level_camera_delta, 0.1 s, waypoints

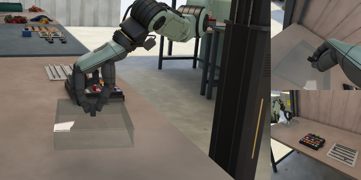R -91 294 812, -4 100 -1, -99 -4 -17, 7, tips 19 41 148, 30 68 150, 8 68 150, -13 51 68. Base. Camera 1269, 2 29 96, 100 -6 0

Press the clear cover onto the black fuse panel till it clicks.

R498485518501500500493t502524491i498487495m499489494r500500500 B500500501
